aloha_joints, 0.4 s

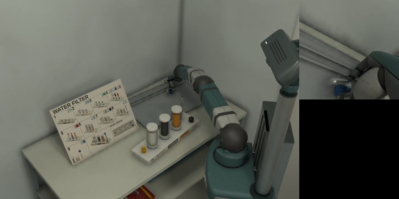R joints 67 78 38 26 0, 386 -715 30, 0 0 -100, 40 -92 0, 11, tips 15 29 124, 16 66 125, 7 44 66. Torso joints 691. Base. Camera 204 1141 1378, 14 -78 -61, -99 -16 -1
[1.162, 1.369, 0.670, 0.461, -0.002, 0.11, 0.015, 0.029, 0.124, 0.016, 0.066, 0.125, 0.007, 0.044, 0.066, 0.691, 0.000, 0.000, 0.000]

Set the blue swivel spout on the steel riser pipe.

[1.156, 1.061, 1.124, 0.315, 0.003, 0.00, 0.016, 0.041, 0.121, 0.017, 0.054, 0.122, 0.007, 0.044, 0.064, 0.691, 0.000, 0.000, 0.000]
